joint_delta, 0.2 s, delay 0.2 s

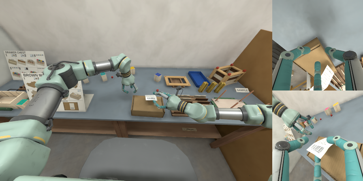R joints 82 58 -117 125 -35 -29 -79, 506 -110 187, 64 73 -25, 14 -44 -89, 54, tips 0 -35 146, 30 17 147, -30 18 147. L joints 89 22 -94 80 -118 90 31, 589 66 154, 10 -14 -98, 99 -2 10, 44, tips 0 30 147, 26 -15 147, -26 -15 147. Torso joints 374. Base. Head 3 45. Camera 108 3 631, 71 4 -71, 5 -100 0

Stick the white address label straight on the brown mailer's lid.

R440490530474458478529501t500500500i500500500m500499499 L500500500499500500500500t500500501i500500500m500500500 B500500500 E499500
